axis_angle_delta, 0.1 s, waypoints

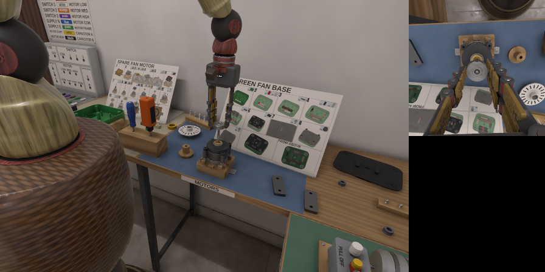R 383 -329 191, 0 0 -100, 11 99 0, 37. Base. Camera -242 -489 484, 83 28 -48, 33 -94 3

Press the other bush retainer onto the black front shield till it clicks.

position: 0.0 0.0 -0.4; rotation: -0.24 -0.19 0.95 0.8; gripper: 2.8
base: 0.1 0.0 0.0
